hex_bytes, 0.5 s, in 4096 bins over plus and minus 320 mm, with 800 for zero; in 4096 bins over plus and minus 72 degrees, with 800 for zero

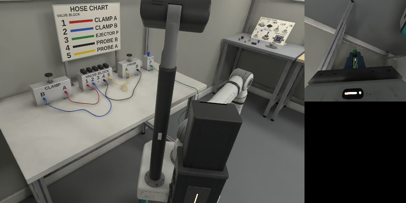R 434 938 1095, -58 68 45, -34 30 -89, 12. Base. Camera 1513, 4 54 84, 100 -7 0

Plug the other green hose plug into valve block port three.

59671258E7368DA48DFF9800800800
